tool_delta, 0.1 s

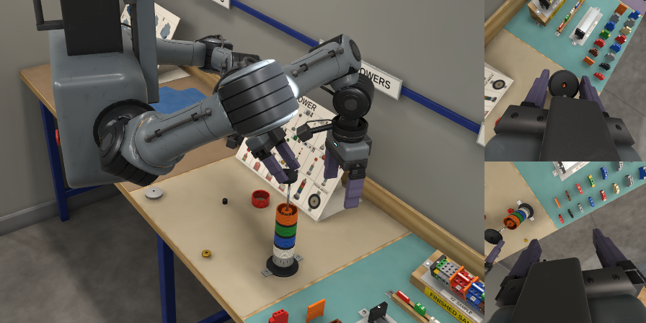R 222 731 1017, 0 100 0, 27 0 -96, 94. L 136 854 1248, 58 74 -34, -51 0 -86, 55. Base. Camera 1160, 2 55 83, 100 -3 0

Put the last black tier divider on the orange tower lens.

R500500500500500500500 L506504509501500499494 B500500500
